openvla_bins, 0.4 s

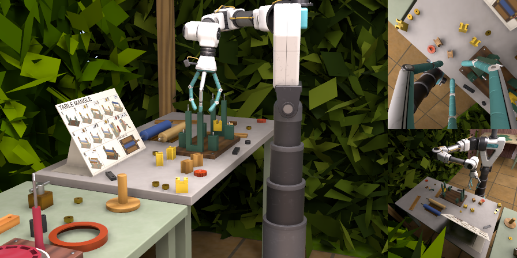R 32 -79 2074, -10 98 15, 17 -13 98, 55, tips 0 -34 199, 29 17 199, -29 17 199. Base. Camera 634, -1 -97 -24

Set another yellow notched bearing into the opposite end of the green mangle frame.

113 169 67 136 113 152 81 128 128 128 128 128 128 128 128 128 128 128 128
